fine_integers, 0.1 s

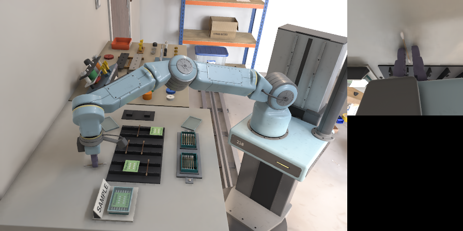R 705 -284 14, 0 0 -100, -60 -80 0, 12. Camera 1060 328 639, -64 -54 -54, -67 74 5
70467,-28385,1353,-29796,9845,-19,1200

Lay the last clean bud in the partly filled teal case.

70468,-28378,1367,-29797,9845,-18,0
